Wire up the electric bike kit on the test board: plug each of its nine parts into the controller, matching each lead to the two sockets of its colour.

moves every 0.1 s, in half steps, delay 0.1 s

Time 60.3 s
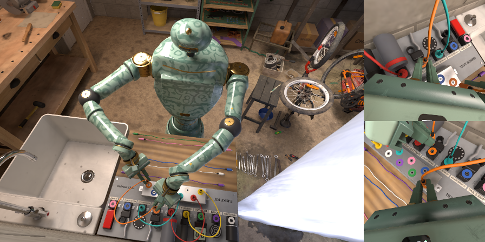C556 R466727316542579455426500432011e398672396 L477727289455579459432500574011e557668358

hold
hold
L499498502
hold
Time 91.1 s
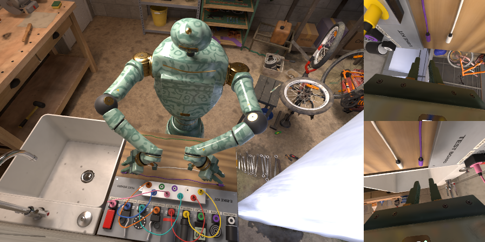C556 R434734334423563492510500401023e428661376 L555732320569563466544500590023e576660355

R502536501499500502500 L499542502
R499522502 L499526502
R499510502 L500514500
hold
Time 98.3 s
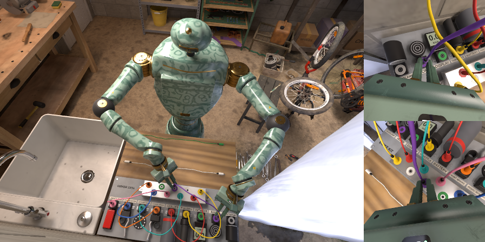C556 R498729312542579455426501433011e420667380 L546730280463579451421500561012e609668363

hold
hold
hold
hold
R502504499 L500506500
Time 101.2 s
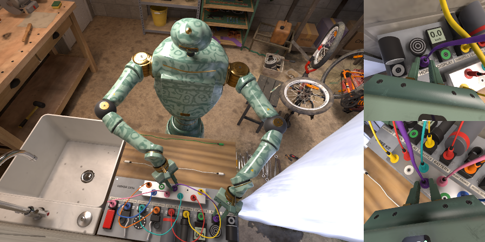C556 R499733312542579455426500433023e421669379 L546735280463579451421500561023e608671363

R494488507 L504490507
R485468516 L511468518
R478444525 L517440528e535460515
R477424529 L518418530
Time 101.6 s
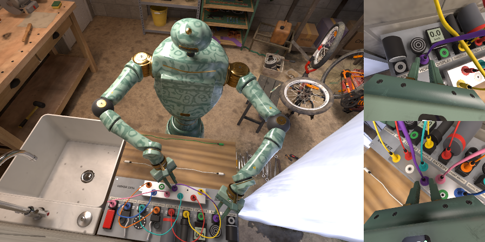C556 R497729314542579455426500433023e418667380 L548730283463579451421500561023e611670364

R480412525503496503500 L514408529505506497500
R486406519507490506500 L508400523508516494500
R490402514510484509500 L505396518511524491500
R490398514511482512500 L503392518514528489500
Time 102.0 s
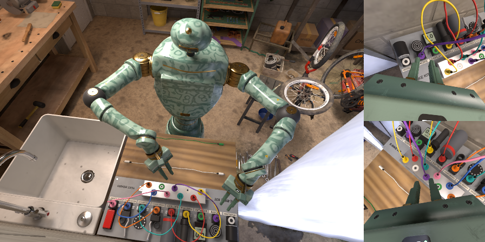C556 R493709319541581459430500429023e412656384 L550709288462582457425501567023e618659368

R488400519512482514500e513434506 L501396525515528486500
R483404528514482517500 L502400536515526484500e476438497
R473410542515484519500 L505408554516526482500
R461424559516484522500 L509424576515526477500
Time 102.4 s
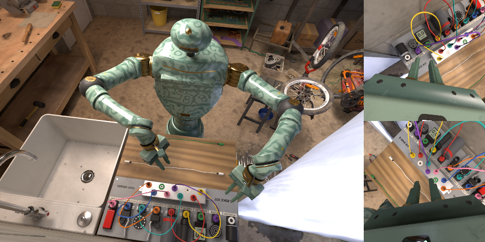C556 R489687323536589472440500420023e414642386 L551687295464589473440500580023e614648368

R449448572516484524500 L512452591516524475500
R442472583517484526500 L514474600516524474500
R438494588519484529500 L513494602517522472500
R441510585518484530500 L512510600515522471500
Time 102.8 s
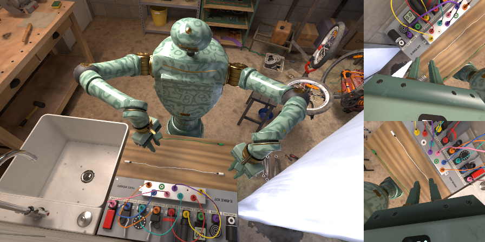C556 R478678340522597487450499413023e411631393 L554678315479597488456501590023e616638372

R444526581518486530500 L511524595515522471500e506476516
R448538576516486530500 L513536589514520469500
R452544569516486532500 L511544583512518468500
R455550566515488534500 L510550578512518468500
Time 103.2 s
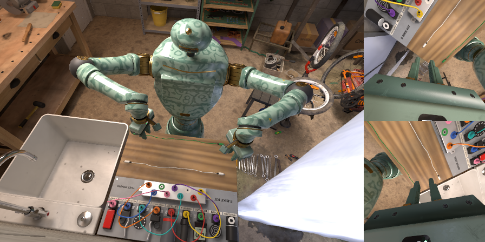C556 R466684357501600499460499408023e406628399 L557684335500600499470501596023e618633375

R461554561513488533500 L510554572510518467500
R463558556513488533500 L507558567510518466500
R464558550513488533500 L506558562508518467500
R467560549511488533500 L507558561506516466500
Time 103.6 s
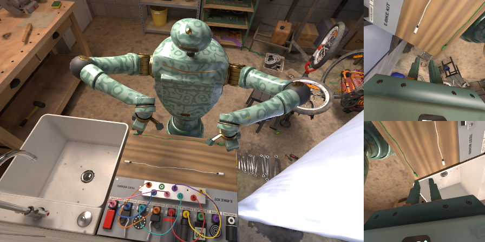C556 R457697370475597508469499405023e407627399 L560697350526597504484501599023e614631374

R469558547509490532500 L508558559506516466500
R469556547509490532500 L506558556504516466500
R469554547509490534500 L506558556501516467500
R470552545509490534500 L506556556501514467500
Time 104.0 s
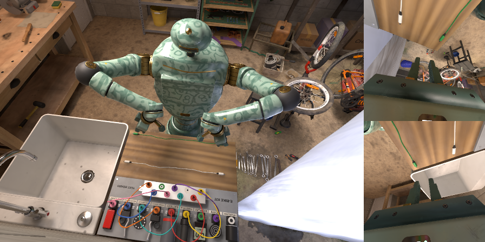C556 R449712382448585512478500403023e416629391 L561711364553585500498501600023e597631366

R473554542507490533500 L507556554500514466500
R474556538507490533500 L504556549500514466500
R478564533505492531500 L504564543499512468500
R484574525503494526500 L502576534499510475500e406576480
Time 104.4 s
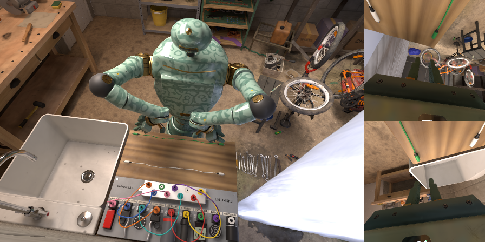C556 R443726390427568511485500401023e431637380 L563725375573568493509501600023e573638360

R491572516503496518500 L502576521499508483500e434580484
R496558507 L501564511500504492500e466564490
R499542502500498500500 L501544504e492544493
R501524502 L499524502499500502500
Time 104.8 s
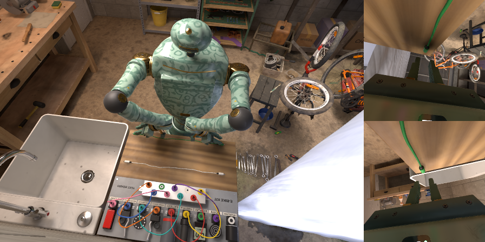C556 R442738392422561511487500401023e438649374 L563738378579561490512500599023e563651357

R502512501 L500512500
L500504500
hold
hold
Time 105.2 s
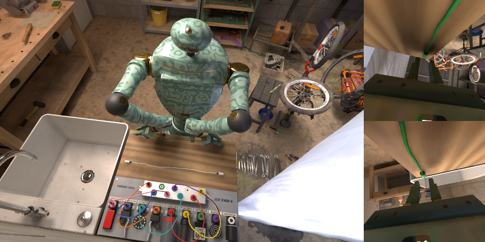C556 R442741392422562510487500401023e439652374 L563741378578562490512500599023e563654357

R493508502e480520503 L508508500
R487518502e470534503 L515518498
R489522503e472538504 L513520498
R493518502e482530503 L507516498
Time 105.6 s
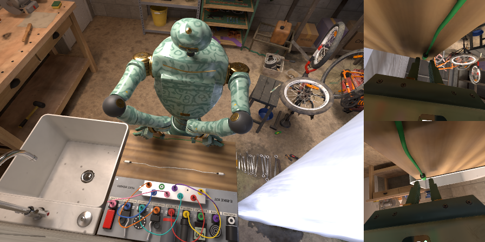C556 R440744392422562510487500401023e434658374 L565744378578562490512500599023e565657356

R497512503e487524502 L504512501
R499508502e489518503 L502508501
R500504500e493510502
L499500502
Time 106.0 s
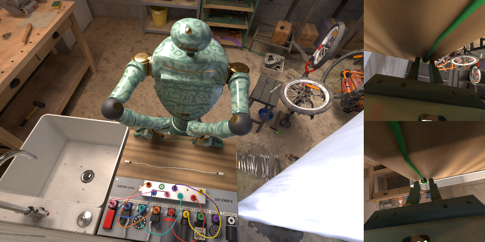C556 R439746393422562510487500401023e431662375 L566746377578562490513500599023e565659356

hold
R500498500500500500477 L500498500500502500477
hold
hold
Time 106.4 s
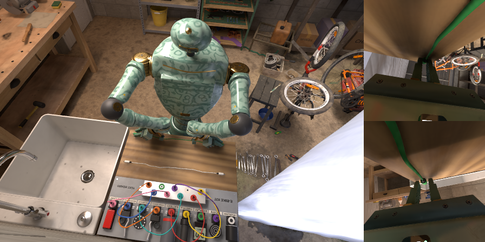C556 R439746392422562510487500401012e431662375 L566746378578562490513500599012e565659356

R501500502 L499500502
R501496502 L499496502
R502476499499502498500 L498476499499498502500
R506454495498504491500 L495454496500494506500
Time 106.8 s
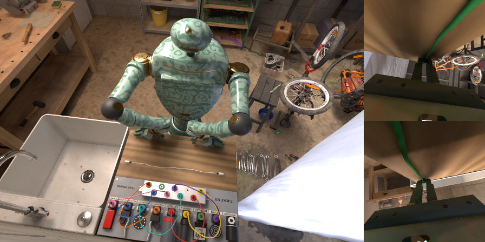C556 R440745393422562510487500401011e431661375 L566745378578562490513500599011e565659356

R509438492499510483500 L493438489501490517500
R510430486497516476500e432436538 L492430485503486526500e584432511
R511432483494520471500 L494432479502484530500e600440515
R511442478492520471500 L492440477500482529500e596452522
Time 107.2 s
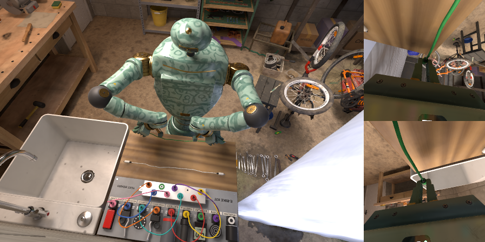C556 R442731390434574515478500402011e422649380 L564731375568573497505500600011e576645357

R511448470492522472500 L491444466500480529500
R511450462491524474500 L492448456500478529500
R514454454490524476500 L493454446496476526500
R514456448488526476500 L492454437494476525500
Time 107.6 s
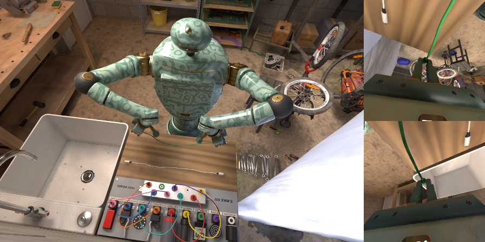C556 R444719382454587519461500408011e408640391 L562719366549587506488500599011e597637363

R513458443488528478500 L491456433494476525500
R514458438487528480500 L491458426493474523500
R516460434485528481500 L492460421491474522500
R516462432485528481500 L494460417491472522500
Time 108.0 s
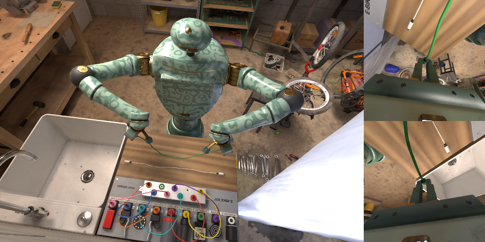C556 R447709369474595518442500418011e403637397 L560709350530595510469500595011e607635368

R515462429484528483500 L492462414489472522500
R515464427484530485500 L491464412488472519500
R518464426484530485500 L488464409487472521500
R522464425481528486500 L484464407485474521500
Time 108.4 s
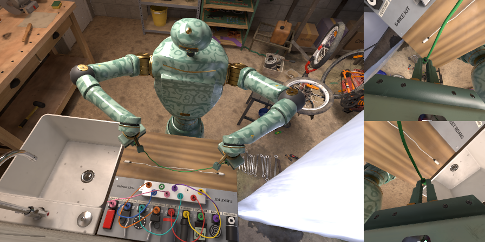C556 R451701352490599511425500434011e404636397 L558701330512599508449500586011e609636369

R524468426479528487500 L479466408484476520500
R528468427475528486500 L476466407481478521500
R533470431473524486500 L469470409476484524500
R541472433471520485500 L460474411474488526500
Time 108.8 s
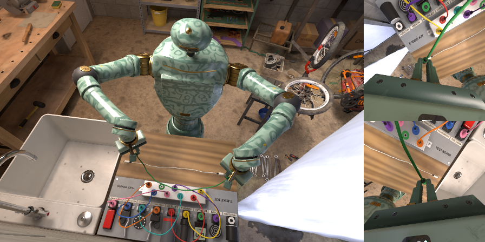C556 R457694336502600496413500451011e408635394 L553693309495600496435499576011e605637366

R551480440469516485500 L451482421476494526500
R558486444467512486500 L443490431474502526500
R564496452465508485500 L440504442474508526500
R570510462465502485500 L439518453476512526500
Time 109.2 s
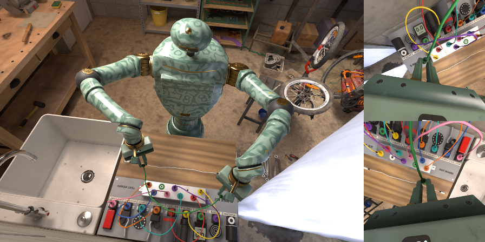C556 R468689322511596473408500462011e412636391 L542690292475594478433500574011e600642362

R567538470465498485500 L444546458478510525500
R558566474469498486500 L452574465479508523500
R539586482476498489500 L466592480484506518500e510562495
R521600492483498493500 L481600492490504514500e509560497
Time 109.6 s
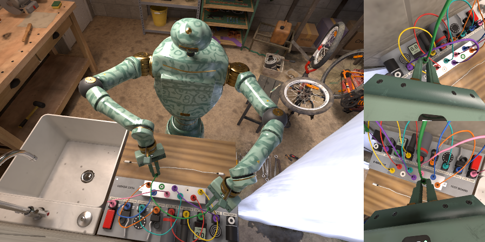C556 R481700315520585451407500462011e413643387 L531701283458584467438500578011e599654360

R511604499487498494500 L490602499491502508500e505558497
R506600502491498495500 L493598502494502507500e502554501
R503580503494500498500 L495578503e498546501
R503558503496500499500 L497556503498500501500e498534501
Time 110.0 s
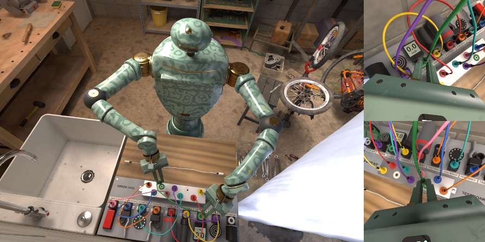C556 R483723313523579444408500462011e412660384 L529724282452579463439500579011e600668359

R501538504 L498534501e498520501
R499520504 L499518502e498510501
R499508502 L499508502e498504499
hold
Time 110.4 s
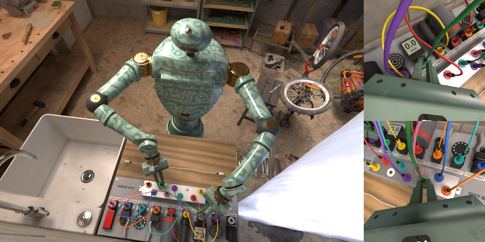C556 R483729313524579443408500462011e412663384 L529729282452579462439500579011e599671359

hold
hold
hold
L499498502
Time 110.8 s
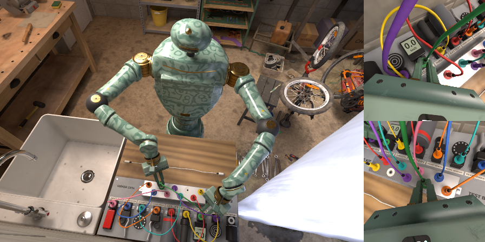C556 R483729314524579443408500462011e412663384 L529730282452579462439500579011e599671359

hold
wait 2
R499504502 L499506502
R501510504 L498512499
R501512504 L498512499
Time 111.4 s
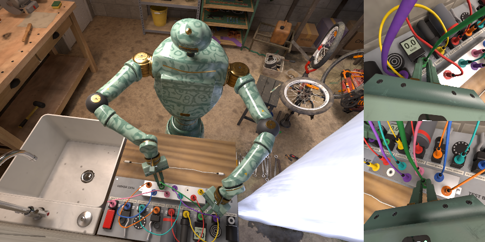C556 R483729314523579443408500462011e412664384 L529730282452579462439500579011e599672359

R499510502 L499510502
R500508500 L501508502
R500510500 L502510501
R499518502 L500518500
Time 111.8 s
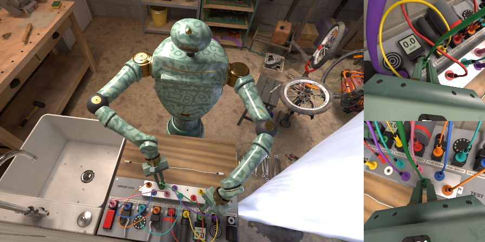C556 R483732314523579443408500462011e413666384 L529733282452579462439500579011e598674359

R499526502 L500526500
R501534502 L499534502
R502540501 L499542502
R501536502 L499536502
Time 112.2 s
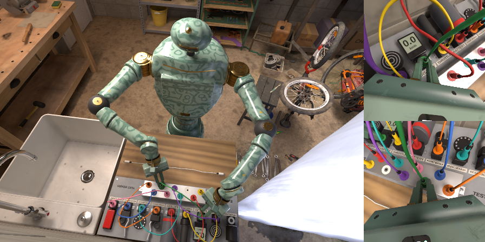C556 R483735314524578441407499462011e413668384 L529736282451578461439501579012e598676360

R501532502 L499532502
R501516502 L499516502506502495500
R501498502 L499500502
R501494502 L499496502
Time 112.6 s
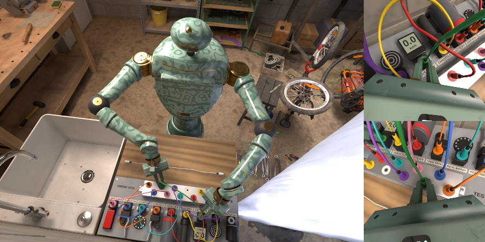C556 R483735314524577441407500462011e412669384 L529736282450577461439500579011e598676360

Re505488497 L499494502
hold
hold
hold
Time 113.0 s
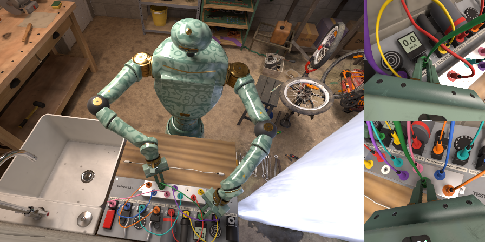C556 R483735314523579443408500462011e413667384 L529736282451579462439500579011e598675360

hold
hold
hold
hold
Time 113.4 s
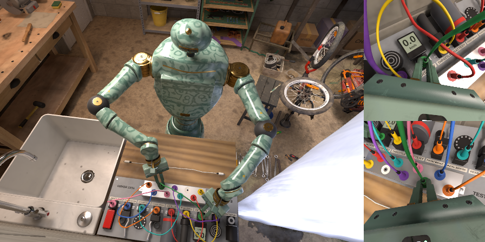C556 R483735314523579444408500462011e413667384 L529736282451579463439500579011e598675360

hold
R501494502499500498512 L499494502499500502512
hold
hold
hold
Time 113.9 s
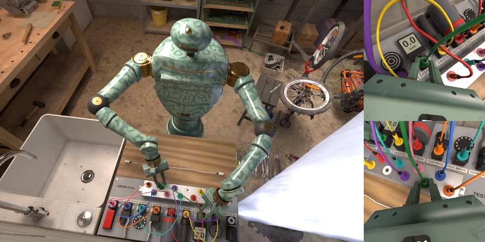C556 R483733314524579443408501462023e413667384 L528735282451579462439500579023e598675360

hold
R495488509 L508490507
R491466522 L518468516
R487440530 L523442520e539458510
